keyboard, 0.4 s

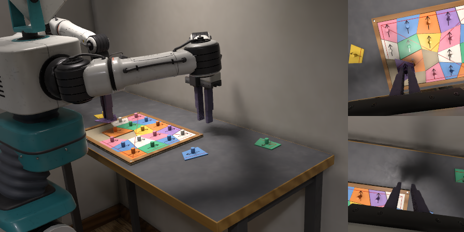R 69 458 1288, 0 100 1, 62 1 -79, 32. L -274 448 1366, 0 100 1, 60 1 -80, 11. Base. Camera 515, -3 33 95, 100 8 0

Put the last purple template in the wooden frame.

R> d88 s67 e2 L> d47 f1 s45 q1 x11
